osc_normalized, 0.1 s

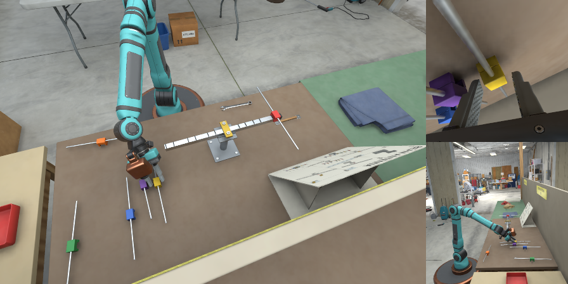R 726 -227 32, 73 9 -67, 11 96 25, 40. Camera 1066 -164 788, -46 25 -85, 44 90 3

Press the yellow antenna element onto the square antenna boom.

[0.000, 0.000, 0.000, 0.000, 0.000, 0.000, 0.28]
